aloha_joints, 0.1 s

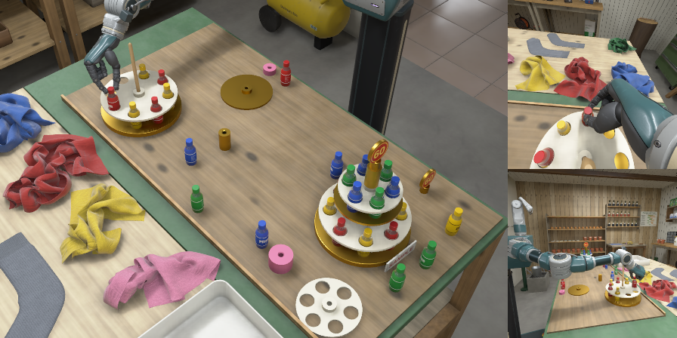R joints 74 52 -66 56 -97 48 -146, 743 -373 137, 20 47 -86, 91 -41 -1, 6, tips 15 30 124, 16 58 125, 7 45 65, -10 41 59, -21 41 53. Torso joints 618. Base. Camera 1490 715 1193, -53 -42 -74, -62 78 0
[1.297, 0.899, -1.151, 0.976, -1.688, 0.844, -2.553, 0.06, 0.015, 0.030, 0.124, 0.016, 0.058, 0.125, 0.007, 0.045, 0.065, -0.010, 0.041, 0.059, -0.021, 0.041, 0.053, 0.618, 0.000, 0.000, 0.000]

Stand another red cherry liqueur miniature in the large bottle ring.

[1.289, 0.894, -1.147, 0.959, -1.675, 0.844, -2.567, 0.00, 0.016, 0.037, 0.122, 0.016, 0.053, 0.124, 0.007, 0.045, 0.065, -0.010, 0.041, 0.059, -0.021, 0.041, 0.053, 0.618, 0.000, 0.000, 0.000]
